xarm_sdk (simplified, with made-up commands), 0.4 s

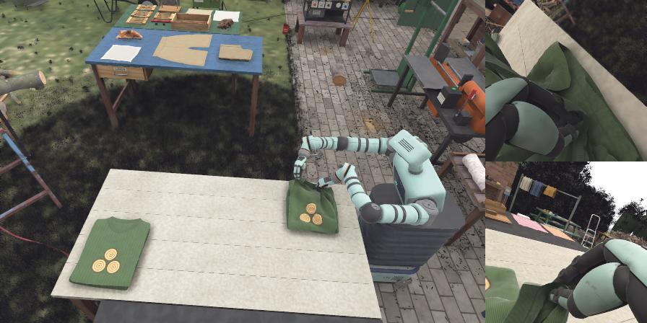R 732 31 155, -1 59 -81, 66 61 44, 0, tips 15 36 103, 18 48 106, 5 45 105. L 584 2 29, 1 0 -100, -100 -4 -1, 0, tips 14 -40 101, 19 -47 105, 6 -45 104. Base. Camera 1041 1086 1372, 0 -69 -73, -100 -4 4
right.set_servo_cartesian([731.9, 30.7, 154.7, 151.7, -23.3, 144.6])
right.set_gripper_position(0)
right.move_thumb(14.6, 36.1, 103.1)
right.move_index(18.2, 48.4, 105.7)
right.move_middle(5.0, 45.5, 104.8)
left.set_servo_cartesian([583.7, 1.5, 29.0, -179.7, -0.2, -87.5])
left.set_gripper_position(0)
left.move_thumb(13.8, -39.8, 101.0)
left.move_index(19.1, -46.9, 104.7)
left.move_middle(6.4, -45.2, 104.2)
base.move(0.0, 0.0, 0.0)

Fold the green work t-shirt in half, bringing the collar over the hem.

right.set_servo_cartesian([733.5, 23.3, 146.5, 148.7, -24.9, 145.9])
right.move_thumb(19.2, 70.5, 79.9)
right.move_index(15.5, 21.1, 90.3)
right.move_middle(4.1, 32.7, 97.5)
left.set_servo_cartesian([580.8, 1.4, 45.8, -180.0, 0.3, -87.4])
left.move_thumb(18.2, -67.3, 82.3)
left.move_index(15.9, -22.1, 90.7)
left.move_middle(4.6, -33.9, 97.8)
base.move(0.0, -0.2, 0.0)
